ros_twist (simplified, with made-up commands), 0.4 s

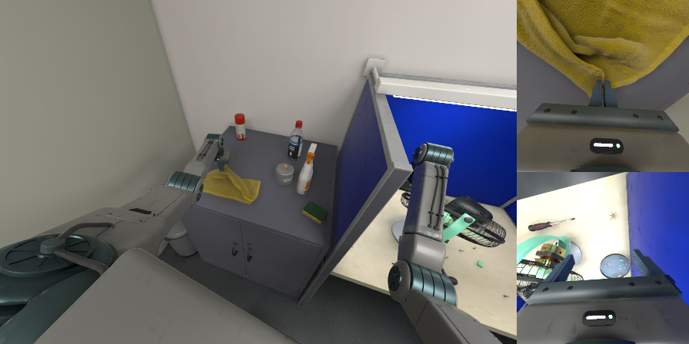R 724 -239 1085, 0 0 -100, 0 100 0, 110. L 729 556 921, 13 6 -99, -39 92 0, 3. Camera 131 37 1635, 65 31 -70, 43 -90 0

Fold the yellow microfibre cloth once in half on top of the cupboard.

right_twist: {linear: {x: 0.000, y: 0.000, z: 0.000}, angular: {x: 0.00, y: 0.00, z: 0.00}}
right_gripper: {position: 0.110}
left_twist: {linear: {x: -0.012, y: -0.008, z: 0.101}, angular: {x: 0.01, y: -0.02, z: 0.25}}
left_gripper: {position: 0.000}
